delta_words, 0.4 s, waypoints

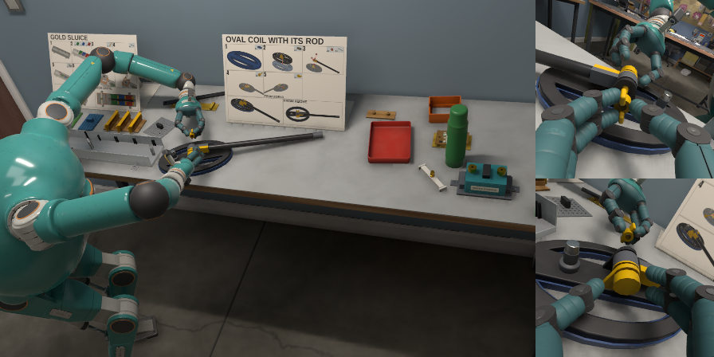R -453 1179 1369, 9 33 94, 90 -43 7, 40, tips 0 -29 146, 12 28 147, -12 28 146. L -459 1173 1488, 12 22 -97, -94 -29 -19, 7, tips 0 13 146, 12 -11 147, -12 -12 146. Base. Camera 1234, -11 69 72, 99 16 0

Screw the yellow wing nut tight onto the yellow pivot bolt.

R right 1 down 3 away 6 tipaway 0 close 2t500503499i500498500m500498500 L right 0 close 7t500491497i500506498m500507497 B500500500
